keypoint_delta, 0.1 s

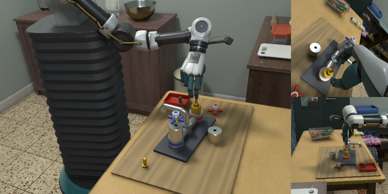R 151 527 939, 0 100 1, -41 0 -91, 49, tips 15 14 125, 24 79 126, 6 78 126, -10 40 66, -22 39 59. Base. Camera 682, -3 50 87, 100 7 0

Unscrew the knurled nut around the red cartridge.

R500517500507500490495500510t500504500i500498499m500499500r500500500l500500500 B500500500
